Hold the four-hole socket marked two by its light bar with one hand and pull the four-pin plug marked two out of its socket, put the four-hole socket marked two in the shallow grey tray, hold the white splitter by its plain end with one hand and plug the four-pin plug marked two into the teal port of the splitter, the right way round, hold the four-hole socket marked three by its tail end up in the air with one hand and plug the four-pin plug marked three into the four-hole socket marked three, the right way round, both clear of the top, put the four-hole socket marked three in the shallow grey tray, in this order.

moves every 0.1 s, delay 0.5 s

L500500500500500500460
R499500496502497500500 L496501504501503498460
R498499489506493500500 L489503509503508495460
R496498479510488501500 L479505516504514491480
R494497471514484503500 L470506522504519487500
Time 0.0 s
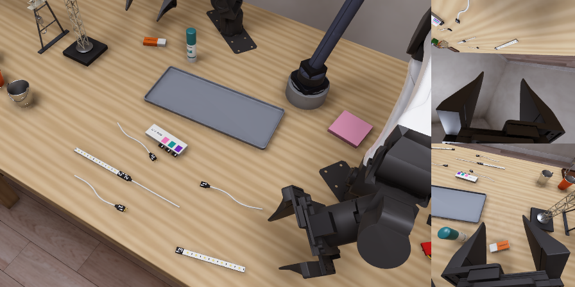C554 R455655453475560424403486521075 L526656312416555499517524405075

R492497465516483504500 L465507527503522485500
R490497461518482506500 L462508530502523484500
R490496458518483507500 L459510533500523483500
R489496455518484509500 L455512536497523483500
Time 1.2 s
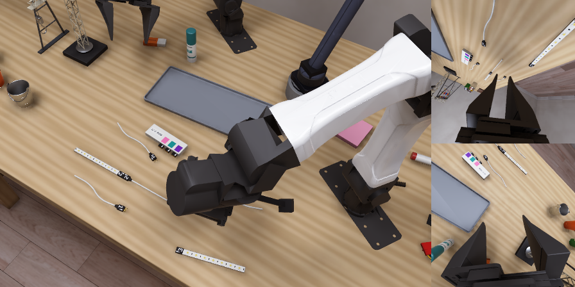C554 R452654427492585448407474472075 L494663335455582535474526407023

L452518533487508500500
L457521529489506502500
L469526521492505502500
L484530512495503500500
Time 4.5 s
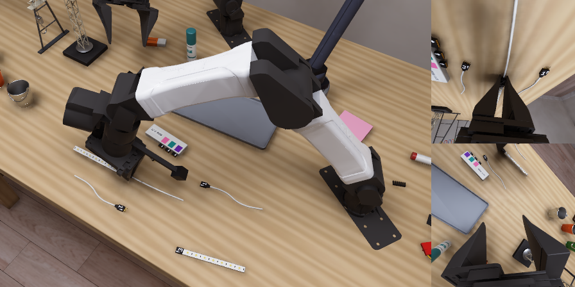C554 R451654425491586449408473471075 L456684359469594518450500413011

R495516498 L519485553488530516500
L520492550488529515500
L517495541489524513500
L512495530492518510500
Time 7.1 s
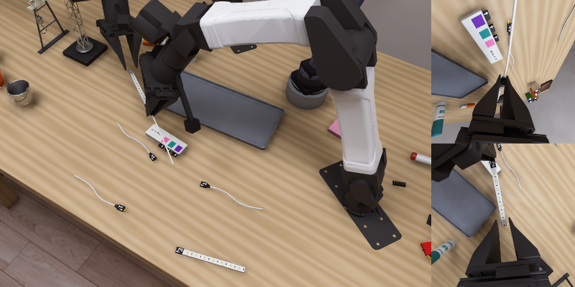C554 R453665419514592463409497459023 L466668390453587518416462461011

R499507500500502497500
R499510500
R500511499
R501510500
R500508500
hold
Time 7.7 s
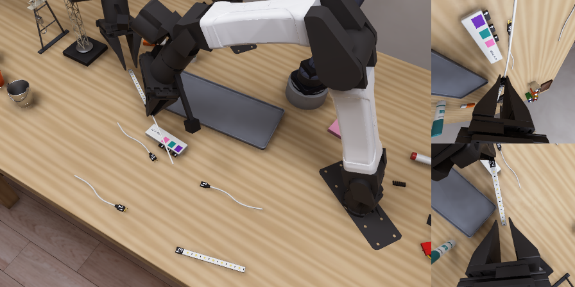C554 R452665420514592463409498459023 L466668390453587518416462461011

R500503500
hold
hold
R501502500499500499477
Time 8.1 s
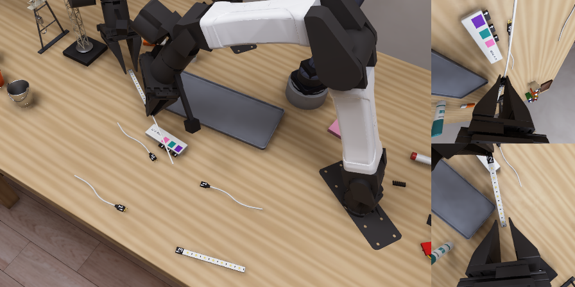C554 R452668420515592463408499460023 L466668390453587518416462461011

hold
hold
hold
hold
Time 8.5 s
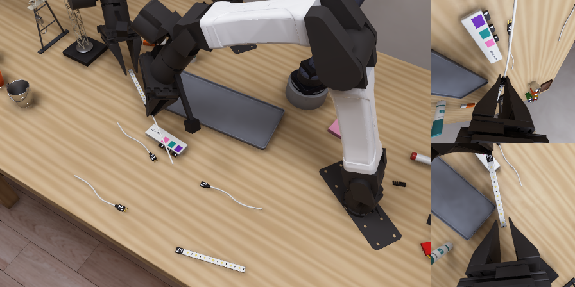C554 R452669420515592463408499460023 L466668390453587518416462461011

hold
R498502502501501500500 L502501494498499499500
R496502505503501501500 L506504488496497497500
R495504509505502502500 L509506483494497496500
R493506512506502502500 L511508478491496494500
R491507514507503503500 L514509473490495493500
R490507517508503503500 L516510468488494492500
R489508519509503503500 L518511464487494491500
R488509521510504504500 L519511462486493490500
R488509520 L518511463
hold
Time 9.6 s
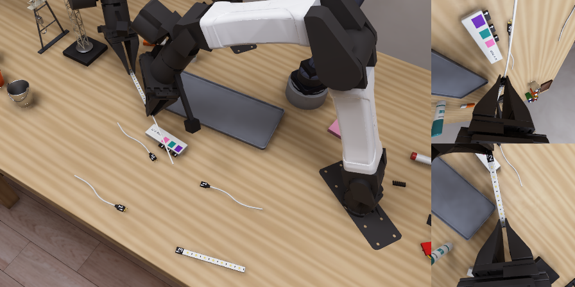C554 R452669420515592463408499460010 L466668389453587517416462460011

hold
hold
hold
R512499497500498499500 L513495497496505500500
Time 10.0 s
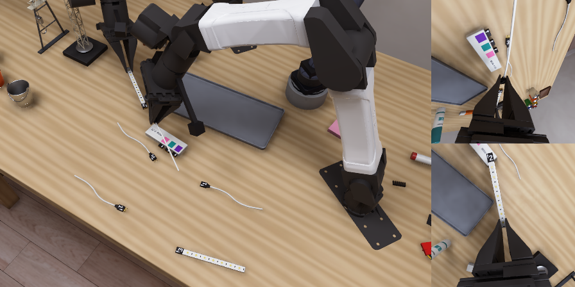C554 R449671424511594468407499463010 L469670383458590508416464460011

R527497491500495498500 L524487498494511502500
R541497485500491496500 L540478498492517504500
R549498481499489496500 L548472498491521506500
R553499479499487495500 L552471497491524507500
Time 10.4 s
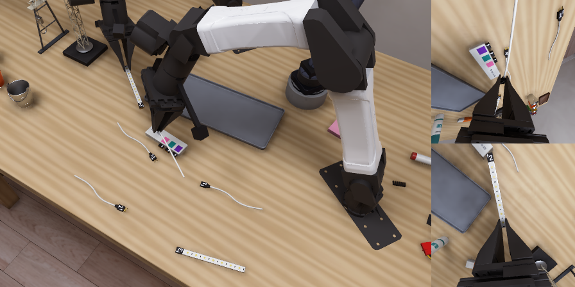C554 R449671425510595470407499463010 L471671380460591505415465459011

R556499479500486495500 L552473496491524508500
R557499478500484496500 L550476496492524509500
R559500479500483496500 L547478496493523509500
R559502479501482496500 L542481497495521510500
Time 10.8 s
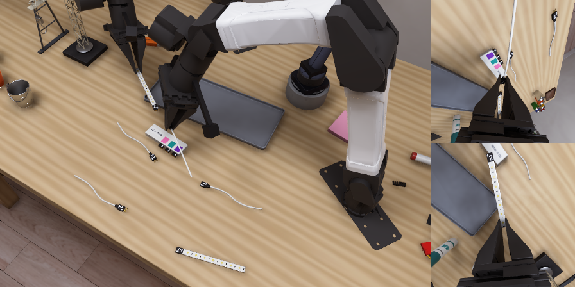C554 R458671422515595471410501457010 L480666380459591504412461474011

R556505479501482496500 L536484497496519510500
R550511481501484496500 L528487497497515508500
R543519486501487496500 L521490497498512507500
R528524492501491497500 L512494498
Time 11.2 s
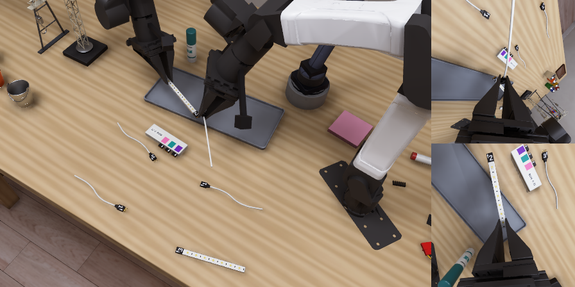C554 R477671415524594474419505441010 L497656380452587509413451504011

R515524496 L507498498
R506517498
hold
hold
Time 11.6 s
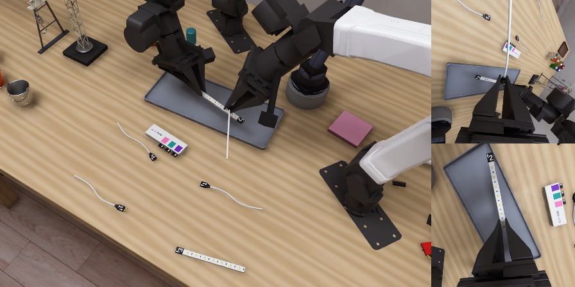C554 R495673408533593481433508426010 L508651380445582516421443524011

hold
R501505500
R500508500
R501511501
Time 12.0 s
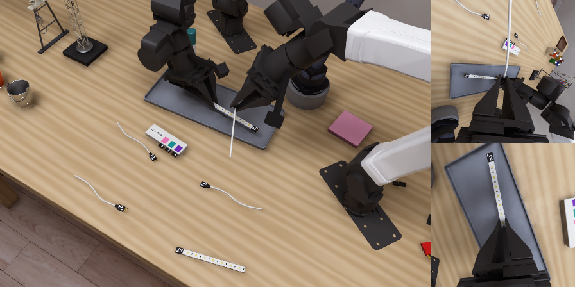C554 R500680407535592484438510422010 L511650380444581518424441527011

R502511502499500499500
R501509501
R501507500
R500506500
hold
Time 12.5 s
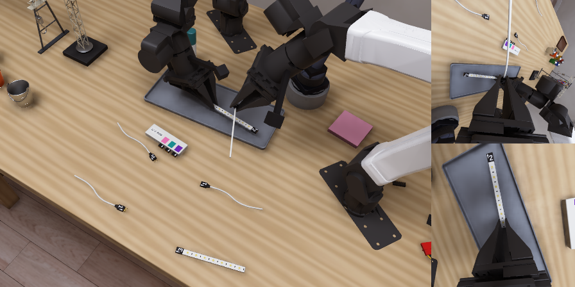C554 R500681407535592484438510422010 L511650380444581518424441527011

hold
R500505501501500500510
hold
hold
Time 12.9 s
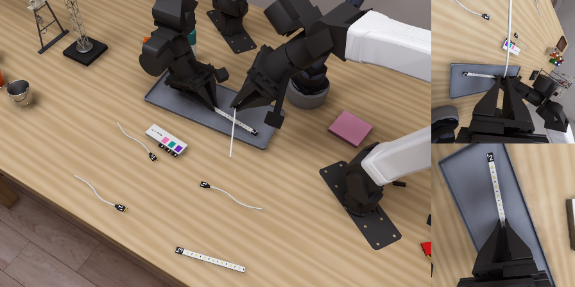C554 R500684407535592483438509422010 L511650380444581518424441527011

hold
hold
hold
R499488498500500500526
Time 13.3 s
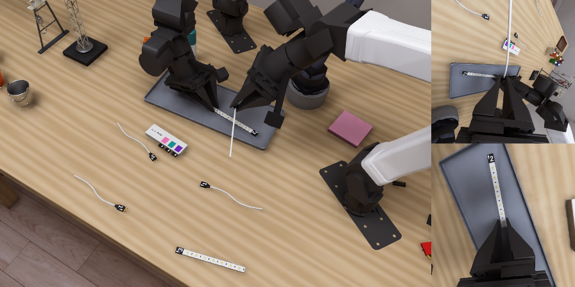C554 R500684407536592483438510422020 L511650380444581518424441527011

R496471495499500500500
R481463489498502498500
R466465483497502495500
R452476479496502493500
R446487478495501492500
R445496476493500493500
R445501474491499495500
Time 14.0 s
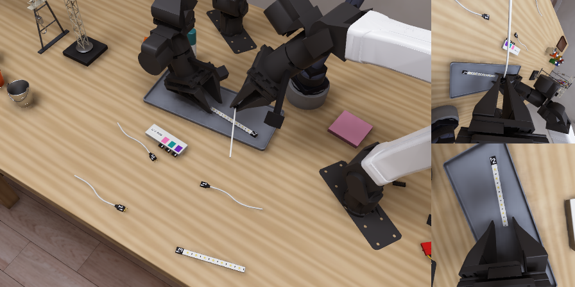C554 R500681407536592483438511422045 L511650380444581518424441527011

R451508475490499497500
R458515479490498499500
R474522488494499499500
R487524495
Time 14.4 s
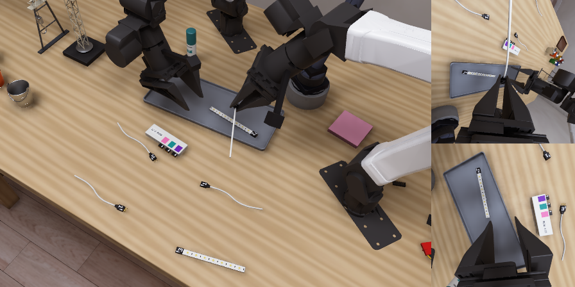C554 R487671400542588479437511423046 L511650380444581518424441527011

R496517499
R498509499
hold
hold
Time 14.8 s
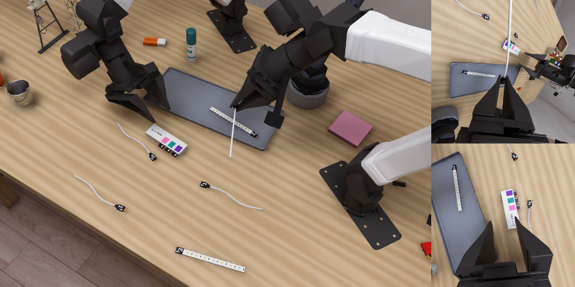C554 R470672391546583470438506421046 L511650380444581518424441527011

hold
hold
hold
R498505500499499499500
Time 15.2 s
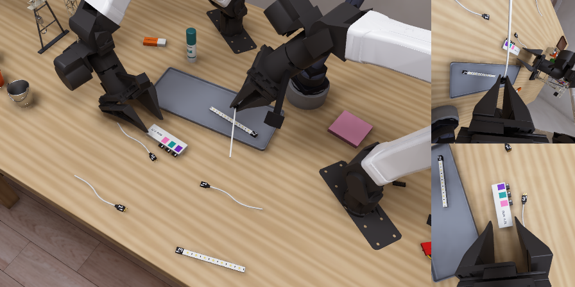C554 R467678390546583468439504421046 L511650380444581518424441527011

R497509499
R497513499
R498516500
R498514500
R499512501
R500507501500499499500
R500506501
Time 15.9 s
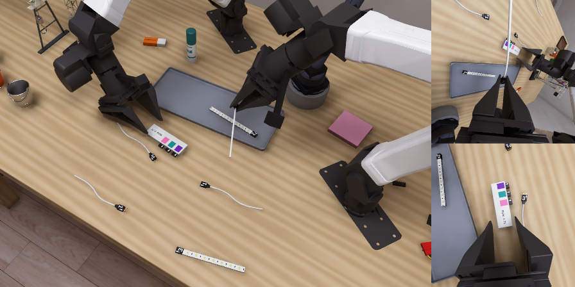C554 R466680390547582469439504421046 L511650380444581518424441527011

hold
hold
R500506501500500499460
R500506501500500499460
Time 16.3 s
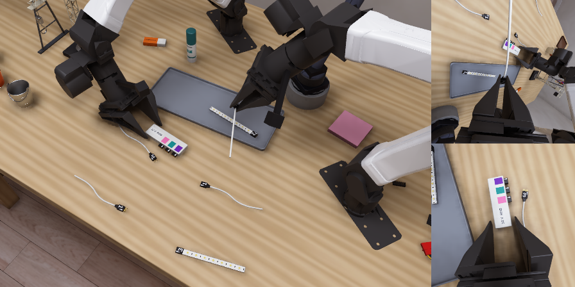C554 R466684389547582468439504421046 L511650380444581518424441527011

R500507501501500499465
hold
hold
R499506501500500500500
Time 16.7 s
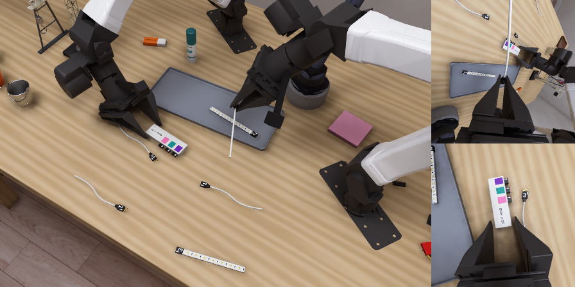C554 R466683389547582468440504420046 L511650380444581518424441527011

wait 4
R501486500500499501500 L499504502
R504467501499497503500 L497509505500500500500
R515457509498493508500 L495515508
R529457516496487513500 L495519509
R543466523496481518500 L495521511
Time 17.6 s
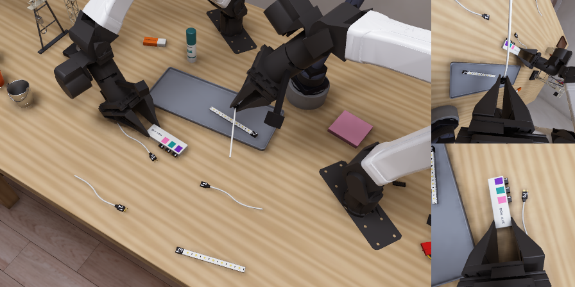C554 R466683389547582468440504420031 L511650380444581518424441527011

R551476528496477520500 L495521512
R554485531496476521500 L495520513
R551488530494476521500 L496520514
R541491525494480518500 L497519514
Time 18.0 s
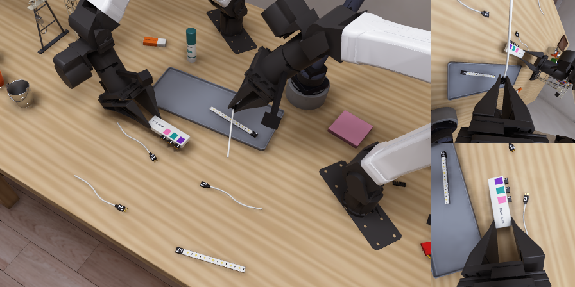C554 R469675391545584470444500417031 L510653382444580519424441527011

R529493518495485514500 L498517514
R517496510498491508500 L498512513
L498507511
L498504507500500500500
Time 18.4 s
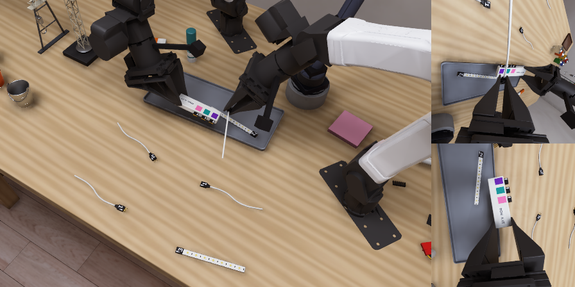C554 R485667400531591474469484406031 L508659386444581519424441527011

hold
hold
L499498503
hold
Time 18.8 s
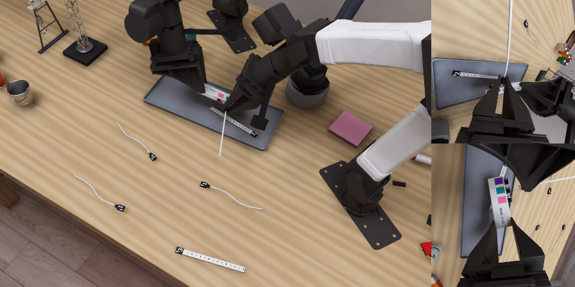C554 R494665406521594473489475404031 L507664391444581519424441527011

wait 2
L500500502503500501500
L501503502505500502500
L503504502506500501500
L502504501
hold
L501501501
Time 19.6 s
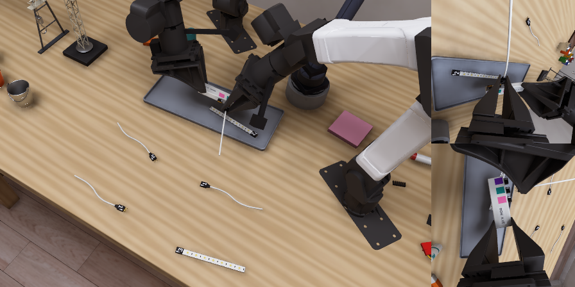C554 R494665406521594473489475404031 L507665391444581518424441527011

L501501501
hold
L500501500501500500500
hold
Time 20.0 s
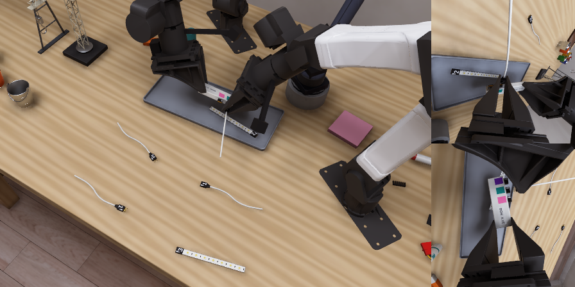C554 R494665406521594473489475404031 L507667392443579522424439524011

hold
hold
hold
L501501501501501500500
L501503501
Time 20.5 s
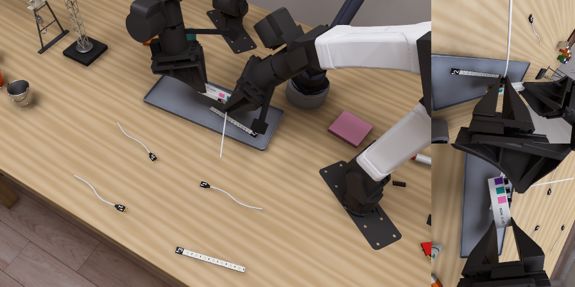C554 R494665406521594473489475404031 L507667392443579523424439524011

L501503502501501499500
L500502503
hold
hold
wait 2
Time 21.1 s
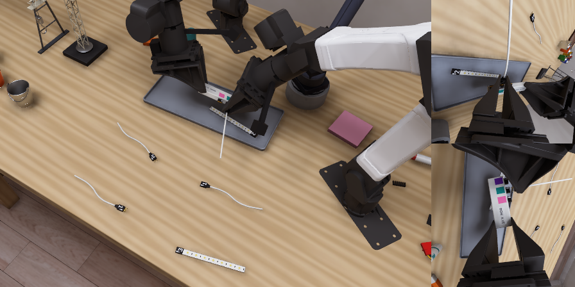C554 R494665406521594473489475404031 L507668392444579523424439524011

hold
hold
hold
L498499502500500501500
L497498502
hold
L498498502501500501500
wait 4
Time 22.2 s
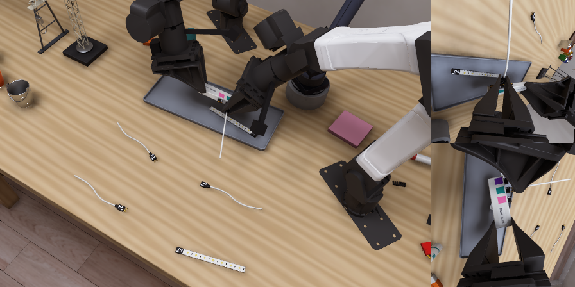C554 R494665406521594474489475404031 L507668393444579524424439524011

hold
R501498499498500500500 L498499506
R500496495496500501500 L499499510503501500500
R498494491494500501500 L500499512504502500500
R494491486492502502500 L501498515505504500500
R492485477488502503500 L502497522507506499500
R487479466482503504500 L503496530510508498500
R480469453475505505500 L506493542515511496500
R476459440467506507500 L509490554519515494500
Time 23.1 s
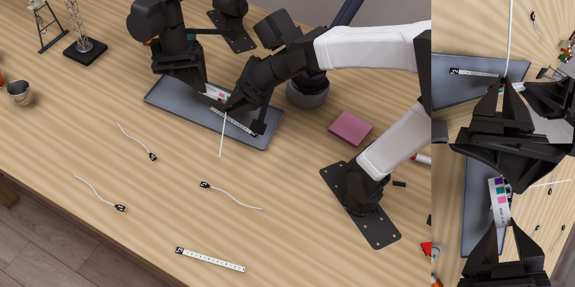C554 R494665406521594473489475404031 L507668394444579524424439523011

R471448429461508508500 L513487565522519493500
R468439419456508509500 L516484574525522493500
R468438418455508510500 L517485575527524496500
R467439418 L517485575527525499500
L517485575528525501500
R468440420457507509500 L517486572527524500500
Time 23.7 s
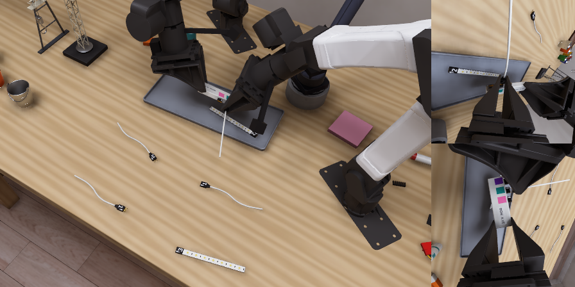C554 R494664406521593472488474404031 L507668395444579525424439523011

R472451431464506508500 L514490560522519497500
R477464444472506507500 L510494546515514494500
R483475460480504505500 L507497531510509495500
R488484475487503503500 L504499517505505496500
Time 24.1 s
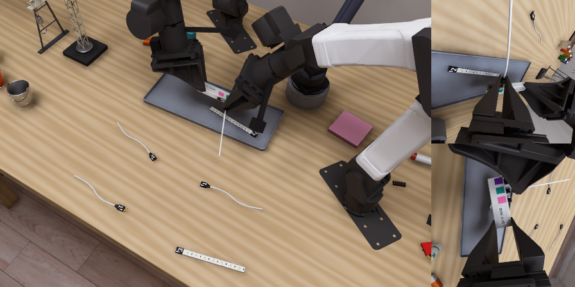C554 R494664406521593470487472405031 L507667395444579526424439523011

R496492490495501501500 L502501504501501498500
R502499504502499499500 L500502492497498499500
R506502511506498498500 L499502488496497499500
R507503512506498497500 L500502490497497499500
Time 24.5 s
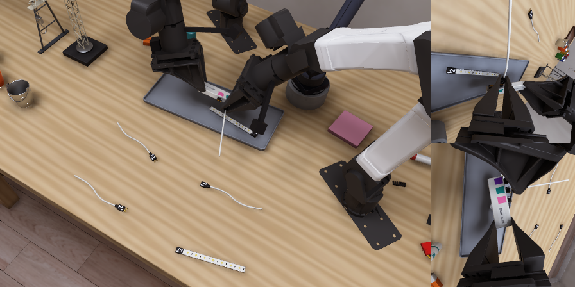C554 R494664406521593471489473405031 L507667395442577526426437523011

R503501502502500499500 L501501498500499499500
R500497491497501500500 L501500505502501499500
R499497490 L501500505
L500500503502501500500
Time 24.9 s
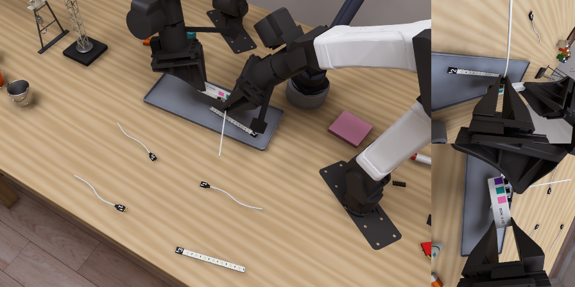C554 R494665408521594473490475404031 L507667393442578523425438524011

hold
hold
hold
L502499504502500499500
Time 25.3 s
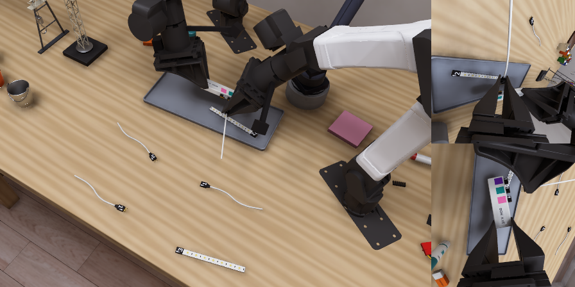C554 R495665409522595477490479403031 L507668392443579521424439524011

L502498507504500499500
L501497508505499499500
L500497509
L500497509
L500499508
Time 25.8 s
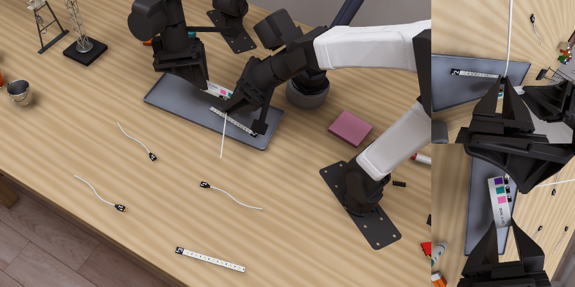C554 R495665409522595476490478403031 L507668393443579522424439523011

L500499506
hold
hold
hold
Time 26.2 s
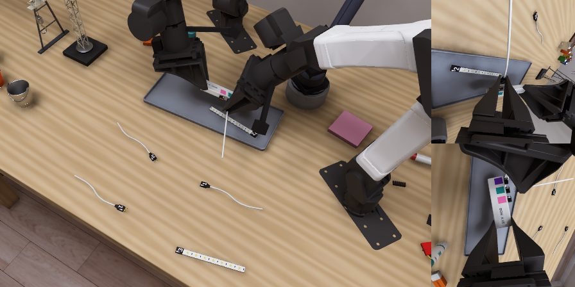C554 R495665409522595476490478403031 L508668394444579524423439520011

hold
hold
hold
L500500503
L501500502501501500500
L502500502
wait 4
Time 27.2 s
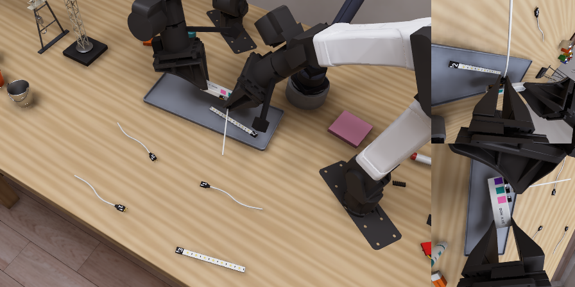C554 R495665409522595476490478403031 L508668396444579525423439520011

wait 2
R498497493497501501500 L502501507501502499500
R496496489495501501500 L504502511502502499500
R493494485493502502500 L504502514503503498500
R491491479491503503500 L505501517505505498500
R487485470486504504500 L507501524508507497500
R480478459481506506500 L510500533511510496500
R477467445473506507500 L513497548516515497500
R471455430466508509500 L516493563522520498500
R466444418459509510500 L519490571525523499500
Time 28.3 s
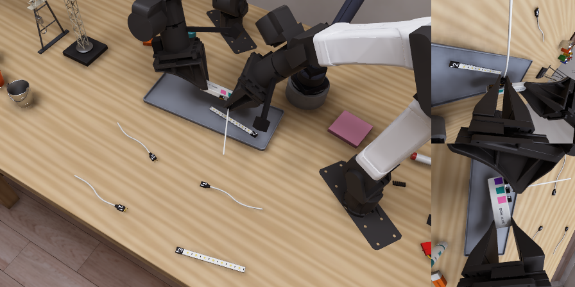C554 R495665408522595476489477403031 L509668396444579525423439521011

R459435409454510511500 L522487576528525499500
R458430405451510511500 L523484578528525497500
R457426402449510512500 L524483581528526494500
R457426403448510512500 L525483582527526490500
L524484582526525487500
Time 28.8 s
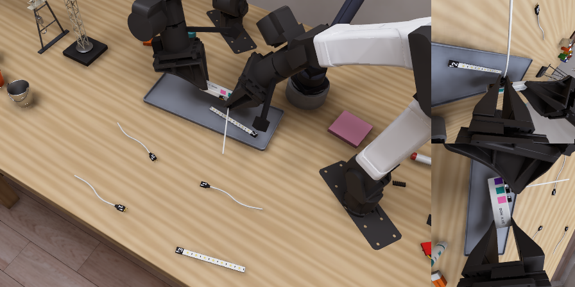C554 R495664408522594474489476403031 L509668398444578527424438521011

L524483582527525485500
L524483582528525485500
hold
R457429406450510513500 L522484580529525492500
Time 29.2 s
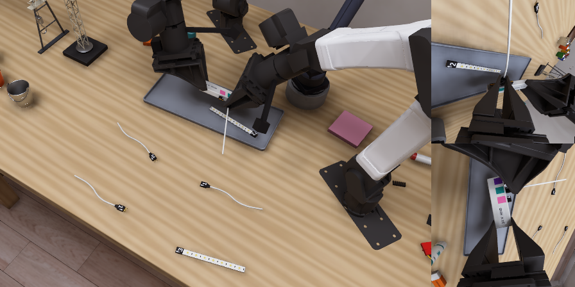C554 R495664407522594474488476404031 L509668398442576529426436520011

R463442417457509511500 L515486568526521498500
R470458431464507509500 L509489553521516501500
R476470446472506508500 L505493537515511502500
R483481462480504505500 L503497521509507502500
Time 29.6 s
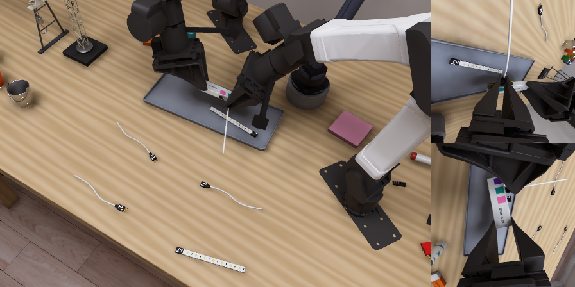C554 R495664407522594473488476404031 L509668398448581526421443520011

R489491479489502503500 L502499508503503502500
R496499495497500501500 L502500497499499501500
R502504508503499499500 L502501493497498501500
R506507516507498498500 L502502492
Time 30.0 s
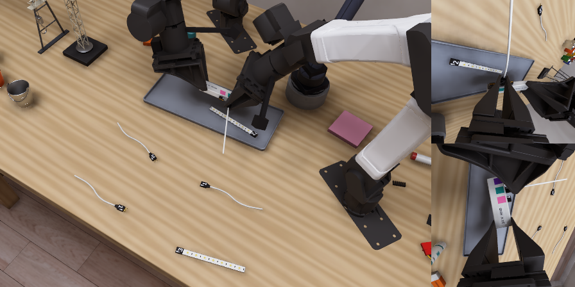C554 R495664407522594474489476404031 L509668397446580526422441521011

R506505513506498498500 L502501497499500500500
R504503508503499498500 L502501501500501499500
R502503506502500499500 L501500500
L501500500500501500500
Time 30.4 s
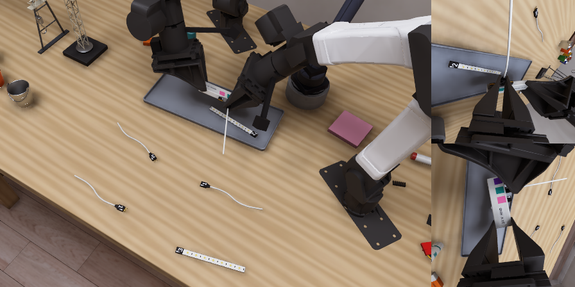C554 R494664407521594474490475404031 L508668396443579523423439521011

L500499499500500500500
R501502505
hold
hold
